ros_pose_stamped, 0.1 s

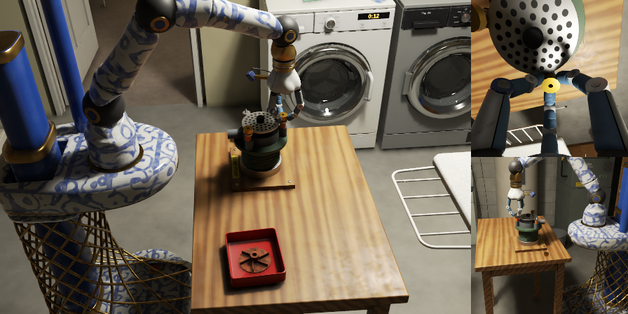R 541 26 989, 0 0 -100, 73 68 0, 19, tips 0 -17 146, 17 9 146, -14 9 146. Base. Camera 410 -1197 1784, -1 80 -61, 100 -3 -4
pose: {position: {x: 0.5415, y: 0.0261, z: 0.9894}, orientation: {x: -0.399, y: -0.917, z: -0.002, w: 0.000}}
gripper: {position: 0.0194}
thumb: {thumb_x: 0.0000, thumb_y: -0.0170, thumb_z: 0.1462}
index: {index_x: 0.0173, index_y: 0.0089, index_z: 0.1457}
middle: {middle_x: -0.0144, middle_y: 0.0087, middle_z: 0.1458}
base: {forward: 0.0000, left: 0.0000, turn_left: 0.000}

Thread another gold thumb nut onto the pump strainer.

pose: {position: {x: 0.5402, y: 0.0265, z: 0.9883}, orientation: {x: -0.603, y: -0.798, z: -0.001, w: -0.001}}
gripper: {position: 0.0049}
thumb: {thumb_x: 0.0010, thumb_y: -0.0043, thumb_z: 0.1405}
index: {index_x: -0.0043, index_y: -0.0011, index_z: 0.1340}
middle: {middle_x: 0.0012, middle_y: 0.0003, middle_z: 0.1375}
base: {forward: 0.0000, left: 0.0001, turn_left: 0.000}
